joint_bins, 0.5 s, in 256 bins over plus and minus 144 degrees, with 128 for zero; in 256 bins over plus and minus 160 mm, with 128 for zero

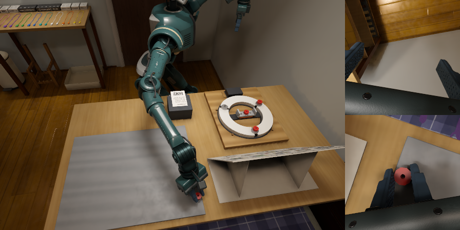R joints 66 88 -78 44 -75 54 -13, 358 -815 36, 39 -26 -88, -55 -83 0, 24. L joints 126 40 -96 105 -59 99 -114, 389 150 266, 0 0 -100, 0 100 0, 110. Torso joints 258. Base. Camera 321 -1083 792, -16 63 -76, 96 27 1

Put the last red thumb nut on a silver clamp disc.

132 139 131 148 120 134 138 0 128 128 128 128 128 128 128 255 127 128 128 128
